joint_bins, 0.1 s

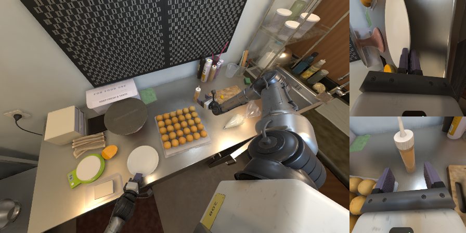R joints 29 77 -95 85 -58 -52 -19, 380 -638 912, 89 -32 -32, -34 -94 0, 70. L joints 33 40 -88 102 3 -18 131, 387 55 863, 41 -69 -59, -30 51 -81, 5. Torso joints 509. Base. Head -52 61. Camera 200 -52 1641, 30 -39 -87, -79 -61 0

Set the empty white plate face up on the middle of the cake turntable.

128 128 128 128 128 128 128 189 128 132 133 140 130 121 128 1 128 128 128 128 128 128
